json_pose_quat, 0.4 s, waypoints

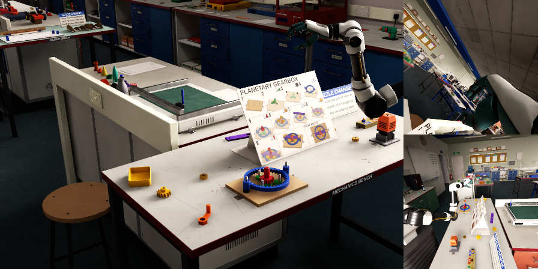R 595 -388 482, 69 -40 -60, 60 -14 79, 35, tips 15 22 124, 23 71 125, 6 72 125, -10 40 66, -21 40 59. Base. Camera 1503 1301 885, -27 -88 -38, -95 31 -3
{"arm": {"position": [0.595, -0.388, 0.482], "rotation": [0.405, 0.732, 0.515, 0.190], "gripper": 0.035, "thumb": [0.015, 0.022, 0.124], "index": [0.023, 0.071, 0.125], "middle": [0.006, 0.072, 0.125], "ring": [-0.010, 0.040, 0.066], "little": [-0.021, 0.040, 0.059]}, "base": [0.000, 0.000, 0.000]}

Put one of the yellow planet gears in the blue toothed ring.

{"arm": {"position": [0.595, -0.389, 0.382], "rotation": [0.403, 0.732, 0.515, 0.189], "gripper": 0.034}}
